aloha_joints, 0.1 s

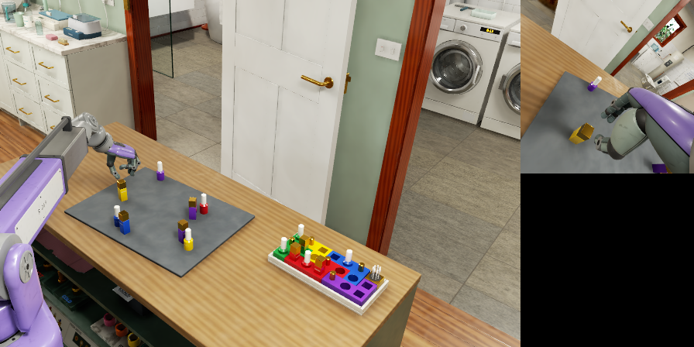R joints -53 85 188 -33 -65 64, 561 546 118, 1 -1 -100, 100 -3 1, 30, tips 15 25 122, 23 70 123, 7 70 123, -9 32 78, -18 32 70. Torso joints 702. Base. Camera 9 -794 982, 55 66 -52, 78 -62 5
[-0.930, 1.477, 0.188, -0.581, -1.138, 1.111, 0.33, 0.015, 0.025, 0.122, 0.023, 0.070, 0.123, 0.007, 0.070, 0.123, -0.009, 0.032, 0.078, -0.018, 0.032, 0.070, 0.702, 0.000, 0.000, 0.000]

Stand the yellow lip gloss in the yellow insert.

[-0.948, 1.469, 0.195, -0.583, -1.140, 1.140, 0.33, 0.015, 0.024, 0.122, 0.023, 0.070, 0.123, 0.007, 0.070, 0.123, -0.009, 0.031, 0.078, -0.018, 0.032, 0.070, 0.702, 0.000, 0.000, 0.000]
